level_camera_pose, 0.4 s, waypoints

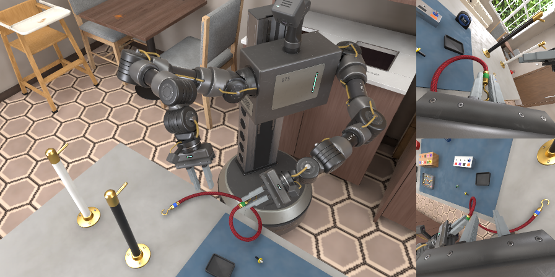R -43 773 562, 27 86 -43, -92 36 14, 34. L 88 850 548, -90 30 -32, -44 -60 67, 14. Camera 969, -3 72 70, 100 4 0
R489693390527586457408536514034 L522713387410530468456440567014

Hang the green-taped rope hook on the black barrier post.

R495690393530580448408510461034 L520704386410531471460415535000
